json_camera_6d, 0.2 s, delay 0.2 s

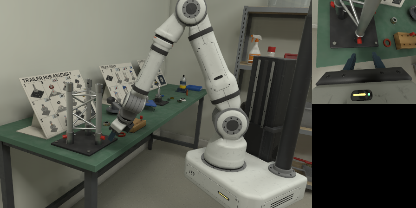R -175 128 1087, -43 60 68, 46 -51 73, 50. Base. Camera 490, 7 -96 -26
{"arm": {"position": [-0.175, 0.128, 1.087], "rotation": [-0.781, -0.622, 0.055, 0.456, -0.508, 0.731], "gripper": 0.050}, "base": [0.000, 0.000, 0.000]}

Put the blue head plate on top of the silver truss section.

{"arm": {"position": [-0.105, 0.064, 1.124], "rotation": [-0.723, -0.651, 0.231, 0.612, -0.448, 0.651], "gripper": 0.050}, "base": [0.000, 0.000, 0.000]}
